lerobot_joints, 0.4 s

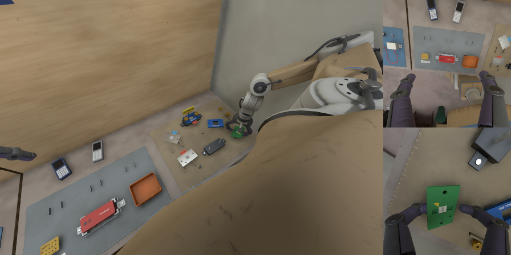R joints 89 87 -130 113 -51 -16 88, 195 -495 8, 0 0 -100, 92 38 0, 44, tips 0 -31 130, 0 30 131. L joints 137 22 -109 101 -83 42 -106, 358 198 373, 0 0 -100, 0 -100 0, 126, tips 0 75 146, 0 -74 147. Torso joints 570. Base. Head -42 54. Camera 71 -51 606, 43 -39 -82, -67 -75 0
{"right_j1.pos": 88.7, "right_j2.pos": 87.3, "right_j3.pos": -129.8, "right_j4.pos": 113.4, "right_j5.pos": -50.7, "right_j6.pos": -15.8, "right_j7.pos": 88.2, "right_grip.pos": 35, "right_thumb_x.pos": 0.0, "right_thumb_y.pos": -30.5, "right_thumb_z.pos": 130.1, "right_index_x.pos": 0.0, "right_index_y.pos": 29.7, "right_index_z.pos": 130.9, "left_j1.pos": 137.5, "left_j2.pos": 22.2, "left_j3.pos": -108.7, "left_j4.pos": 100.7, "left_j5.pos": -83.4, "left_j6.pos": 42.3, "left_j7.pos": -106.2, "left_grip.pos": 100, "left_thumb_x.pos": 0.0, "left_thumb_y.pos": 74.6, "left_thumb_z.pos": 146.0, "left_index_x.pos": 0.0, "left_index_y.pos": -74.0, "left_index_z.pos": 146.6, "t1.pos": 569.7, "forward.pos": 0.0, "left.pos": 0.0, "turn_left.pos": 0.0, "pan.pos": -41.8, "tilt.pos": 54.5}

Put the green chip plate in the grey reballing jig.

{"right_j1.pos": 88.7, "right_j2.pos": 88.1, "right_j3.pos": -129.7, "right_j4.pos": 113.6, "right_j5.pos": -50.8, "right_j6.pos": -15.8, "right_j7.pos": 87.5, "right_grip.pos": 42, "right_thumb_x.pos": 0.0, "right_thumb_y.pos": -34.2, "right_thumb_z.pos": 133.3, "right_index_x.pos": 0.0, "right_index_y.pos": 34.5, "right_index_z.pos": 135.1, "left_j1.pos": 137.5, "left_j2.pos": 22.2, "left_j3.pos": -108.7, "left_j4.pos": 100.7, "left_j5.pos": -83.4, "left_j6.pos": 42.3, "left_j7.pos": -106.2, "left_grip.pos": 100, "left_thumb_x.pos": 0.0, "left_thumb_y.pos": 74.6, "left_thumb_z.pos": 146.0, "left_index_x.pos": 0.0, "left_index_y.pos": -74.0, "left_index_z.pos": 146.6, "t1.pos": 569.7, "forward.pos": 0.1, "left.pos": 0.1, "turn_left.pos": 0.0, "pan.pos": -41.7, "tilt.pos": 54.5}
